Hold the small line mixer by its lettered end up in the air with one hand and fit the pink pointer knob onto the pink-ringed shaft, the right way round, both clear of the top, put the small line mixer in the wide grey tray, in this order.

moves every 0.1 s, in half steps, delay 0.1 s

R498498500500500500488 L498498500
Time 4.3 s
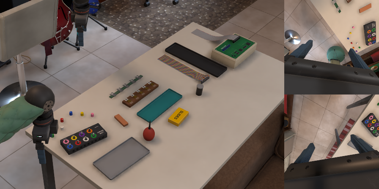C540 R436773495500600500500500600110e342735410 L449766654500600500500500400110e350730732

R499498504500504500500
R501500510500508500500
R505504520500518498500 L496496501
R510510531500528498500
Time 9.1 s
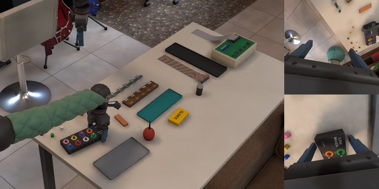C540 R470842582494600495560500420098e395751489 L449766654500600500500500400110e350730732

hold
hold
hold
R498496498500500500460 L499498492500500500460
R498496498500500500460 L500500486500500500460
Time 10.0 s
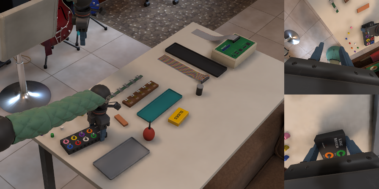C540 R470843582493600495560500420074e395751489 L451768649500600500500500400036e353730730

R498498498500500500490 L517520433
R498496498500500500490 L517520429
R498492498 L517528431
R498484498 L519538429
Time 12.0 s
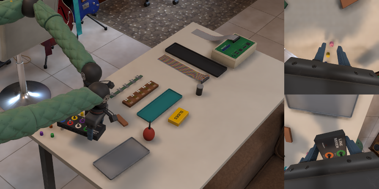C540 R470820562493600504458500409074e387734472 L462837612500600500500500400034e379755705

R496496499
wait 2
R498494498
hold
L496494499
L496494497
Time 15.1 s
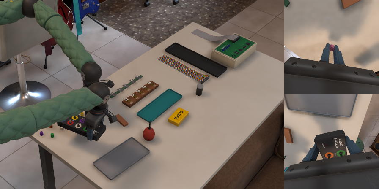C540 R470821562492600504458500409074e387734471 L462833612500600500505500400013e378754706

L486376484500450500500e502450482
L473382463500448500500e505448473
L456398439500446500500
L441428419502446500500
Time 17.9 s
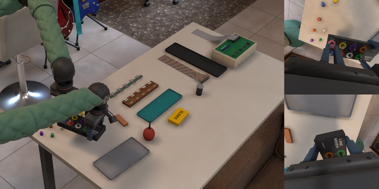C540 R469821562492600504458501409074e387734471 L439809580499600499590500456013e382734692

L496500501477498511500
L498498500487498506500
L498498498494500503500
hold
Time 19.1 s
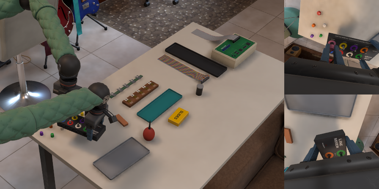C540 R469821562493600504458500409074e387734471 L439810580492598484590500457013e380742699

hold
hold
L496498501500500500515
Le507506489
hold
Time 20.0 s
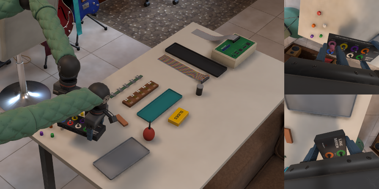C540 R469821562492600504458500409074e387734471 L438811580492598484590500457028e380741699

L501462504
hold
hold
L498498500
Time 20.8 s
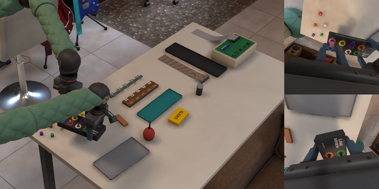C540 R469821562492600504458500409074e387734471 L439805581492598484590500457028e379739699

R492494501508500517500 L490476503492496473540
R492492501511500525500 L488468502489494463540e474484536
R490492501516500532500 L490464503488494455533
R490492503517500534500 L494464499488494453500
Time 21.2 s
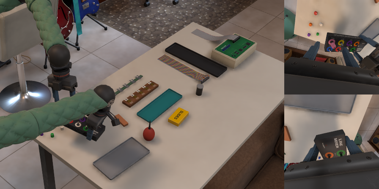C540 R468820563479597510458500409074e388738472 L438801582513597478589479461080e375736706

R490494503517500534500 L498468498488494453500
R490494503517500536500 L501468494488494451500
R490492503517500536500 L509468493490496451500e488502518
R490490503517500536500 L515468488490496453500e497506506
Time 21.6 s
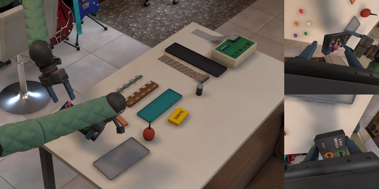C540 R467819563456587521458500409074e391748474 L438794581546584472578447467084e368733714

R490490501517500534500 L520472483491498461500e506514499
R490492501517500534500 L526476480494498469500
R492490501514500530500 L533488477
R492492501511500523500 L536500479503500496500
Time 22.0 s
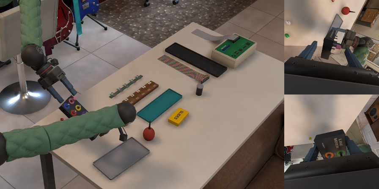C540 R465818564436571530458501409074e393757479 L443789578566568469562427472084e368734715

R494494499506500515500 L528506484504500501500
L517504488503500504500
L505500493
R496492499 L500498498
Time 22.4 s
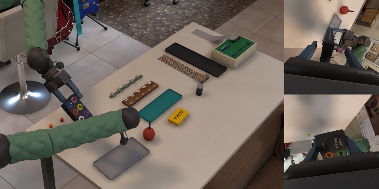C540 R465818564431564532458500409074e394762481 L449791576565570470563428470084e371735710

hold
R498494500502500502500
hold
hold
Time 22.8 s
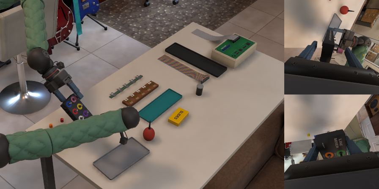C540 R465818565431564533458500409074e394761481 L449791576565570470563428470084e371735710

R498496498 L498498498
R498496500
hold
hold
hold
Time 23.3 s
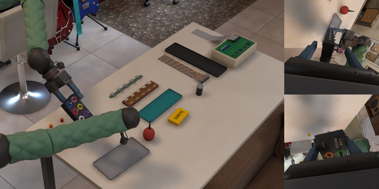C540 R465818565431564533458500409074e395762482 L449791576565570470563428470084e371735710

L498498498500500500461
Le507502489
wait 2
L498496498
hold
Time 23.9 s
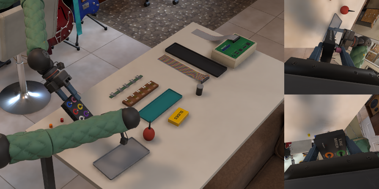C540 R465818565430564533458500409074e395762482 L449792576565570470563429470048e371734710

hold
hold
L498496498500500498518
hold
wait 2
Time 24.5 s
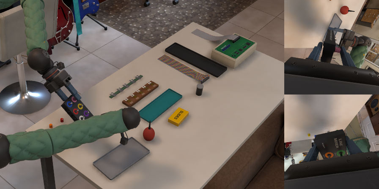C540 R465818565430564533458500409074e395762482 L449791576565570470563428470065e371734710

L494494499
L488490502
R498496498500500498500 L479486507
R498496498497500494500 L469482512
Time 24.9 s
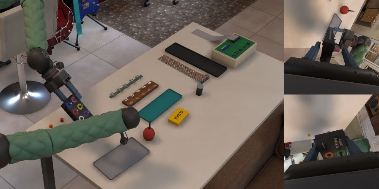C540 R465818565431564533458500409074e395762482 L448791576565570470563428470066e371734710

R497496496494500489500 L464486515501502504500
R499496496492500483500 L463496513502506512500
R503498496489500477500 L467508508503512522500e495498507
R503500496489500475500 L470518504504522530500
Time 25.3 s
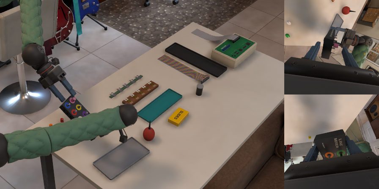C540 R465819565435570530458500409074e394758479 L443789578563571469564429469066e368733714

R505500495488500471500e499468506 L476526501507532535500
R505500495486500472500 L482528498511538537500
R505496495486500472500 L487526496514542532500
R503498494486500472500 L491528495520546528500
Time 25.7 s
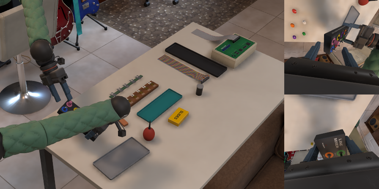C540 R467820564453585522458500409074e392749476 L437794580537585463571448452066e367733715

R505496493488500471500 L496530499525546525500
R503494494488500471500 L500532498533548520500
R503494494488500471500 L502534500536546513500e547502425
R503494496486500474500 L504536501541542509500
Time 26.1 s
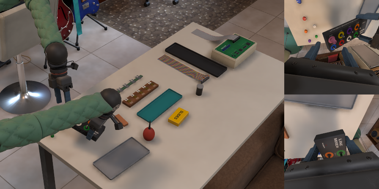C540 R468821563472595513458500409074e389741473 L437801580510595471558471424066e374737708

R501494496489500477500 L504536503539534503500
R502492498492500483500 L506534501532526500500
R500494498497500490500 L504530503522516499500
R500494500497500496500 L502520502
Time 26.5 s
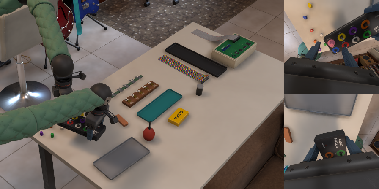C540 R469821562490599505458500409074e387734472 L438809580501600495537495407066e380734695

L500512502
hold
hold
hold
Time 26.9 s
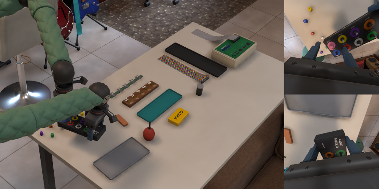C540 R470821562492600503458500409074e387733472 L439812580501600499534499406066e382734692

L498496500502500500500
hold
hold
R496494501
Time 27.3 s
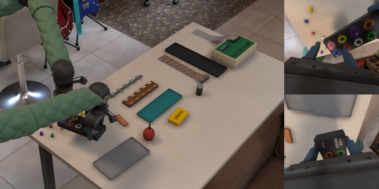C540 R470821562492600503458500409074e387733472 L439812580501600500534500406066e382734692

hold
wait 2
L498498498500500498460
L498498498500500498460
L498496500500500500460
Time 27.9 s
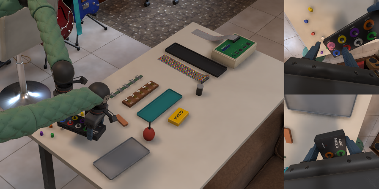C540 R469821563492600503458500409074e387733472 L439812580502600500534500406066e382734692

L498496500500500500460
L496496501500500500466
hold
hold
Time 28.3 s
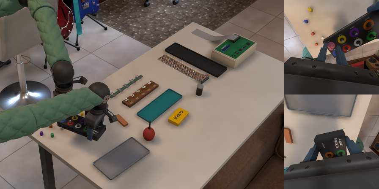C540 R469821562492600503458500409074e387733472 L439812580502600500534500406016e382734692

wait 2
L500492498
hold
L498492498
L498494498
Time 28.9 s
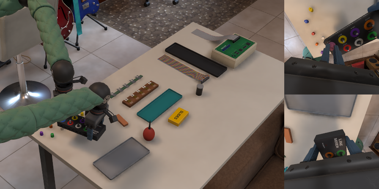C540 R470820562491600504458500409074e387734472 L439812580501600501534500406012e382734692

hold
hold
L498494498498500500515
hold
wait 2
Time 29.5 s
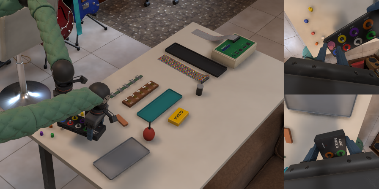C540 R469821563492600504458500409074e387734472 L439811580501600500534499406027e382734692

L498490500
L498478500e505496489
R502494500502494502500 L496460501
R510496501502484502500 L494442503
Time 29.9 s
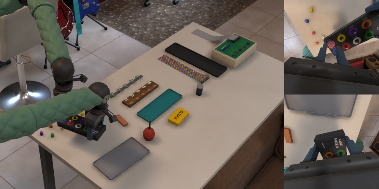C540 R470821563492600504458500409074e387733472 L439809580501600500534499406027e381733692

R528498498500470502500 L487438510
R548500498500452502500 L480440519
R564502498500440502500 L473456526
R578506498500432500500 L469470528e486492520
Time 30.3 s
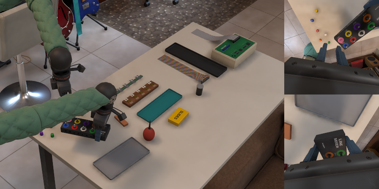C540 R477821562490600502484500401074e389737476 L436797583502600500534499406027e378728695

R585508499500432500500 L473482524
R586516497500432500500 L478486517
R582524495500432500500 L487492510
R580532496500430500500 L492494503
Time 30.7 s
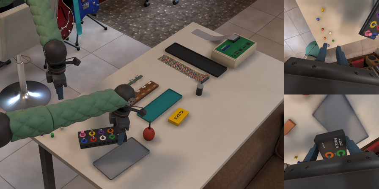C540 R493824562490600497527500404074e395747490 L432794587502600500534499406027e374725700

R570534495498436500500 L496496499
R550534495498450500500
R527526494498466500500
R509514495500484500500
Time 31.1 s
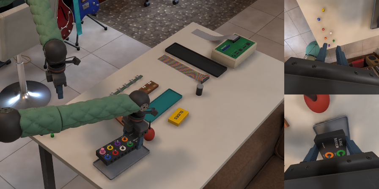C540 R509833562492599493568500427074e398758508 L432794588501600500534499406027e374725701

R499504494 L496496497
R496498497
R496496499496500501500
hold
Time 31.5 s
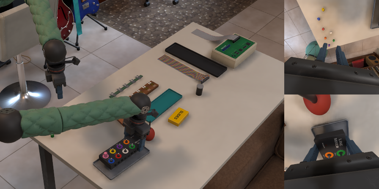C540 R510835561493600494571501430074e399761510 L431794588501600500534499406027e374725701

hold
R495506495
R493518493498500500500
R493524493
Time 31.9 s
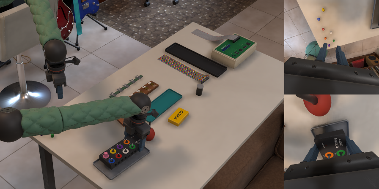C540 R510836562493599492571500430074e399761511 L431794588501600500534499406027e374725701

R495520495
R496514497
R496510499
hold
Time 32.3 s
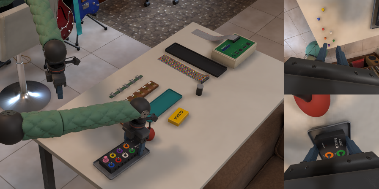C540 R510841561493599492571499430074e399764511 L431794588501600500534499406027e374725701

R494498497
R493498495498500500500
hold
hold
R496500497498500500510
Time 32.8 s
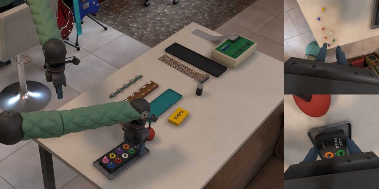C540 R509842561493599492571500430074e399765511 L431794588501600500534499406027e374725701

R496500497498500500508
hold
hold
R496490497
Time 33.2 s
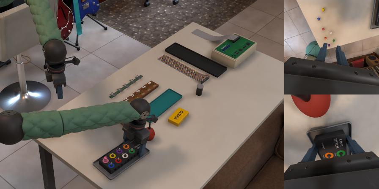C540 R510842561493599492571500430082e399765512 L431794588501600500534499406027e374725701

R496478497
R493462495
R491444493
R482430482
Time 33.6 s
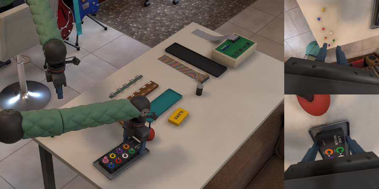C540 R509837561493599491571499430082e399763511 L431794588501600500534499406027e374725701

R472418471e495460476
R464418458
R462428457
R465448462
